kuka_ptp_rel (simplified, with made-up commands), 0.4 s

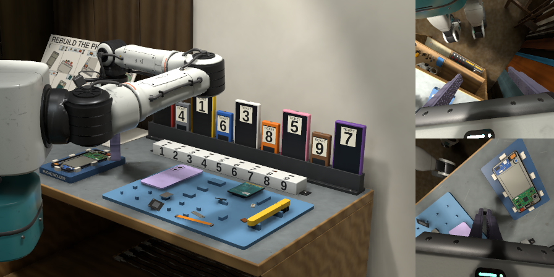R joints 98 48 -94 98 -84 91 -46, 477 -240 65, -1 0 -100, 99 11 -1, 10. L joints 116 45 -88 121 -64 97 -101, 337 159 181, 0 0 -100, 0 100 0, 128. Torso joints 264. Camera -1168 -424 639, 95 -3 -31, -3 -100 1

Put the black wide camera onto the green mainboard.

R: PTP_REL {A1 -1.46, A2 -17.38, A3 -0.01, A4 -22.64, A5 0.15, A6 -0.12, A7 -32.70}
R: GRIP(9.0)
L: PTP_REL {A1 -0.11, A2 0.07, A3 -0.07, A4 0.14, A5 -0.14, A6 -0.12, A7 0.03}
SET_torso({t1 1.2})
